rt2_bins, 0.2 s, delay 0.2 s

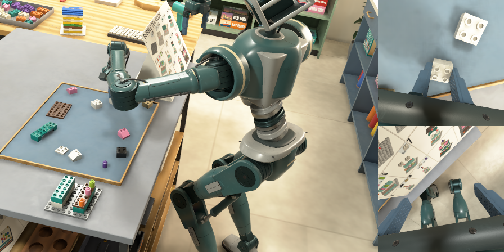R 411 -67 249, 0 0 -100, 0 -100 0, 110. L 449 314 27, -1 1 -100, 100 3 -1, 30. Base. Camera -687 1328 979, 49 -66 -57, -74 -66 13

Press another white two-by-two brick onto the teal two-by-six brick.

0 128 128 128 128 128 128 0 126 130 149 128 128 128 211 128 128 128
